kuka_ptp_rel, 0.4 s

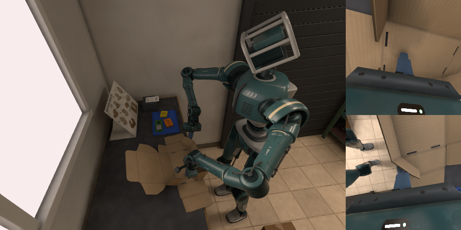R joints 81 40 -112 121 57 -60 -1, 375 -103 62, 21 18 -96, 98 1 21, 0. L joints 74 38 -103 97 71 -54 65, 461 118 25, 14 -21 -97, -1 -98 21, 0. Torso joints 499. Base. Camera 610 671 944, -13 -76 -64, -97 22 -6

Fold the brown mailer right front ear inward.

R: PTP_REL {A1 -3.20, A2 -12.71, A3 2.90, A4 -9.34, A5 3.44, A6 -1.90, A7 2.19}
L: PTP_REL {A1 0.05, A2 -0.17, A3 -0.02, A4 0.07, A5 -0.17, A6 -0.17, A7 0.30}
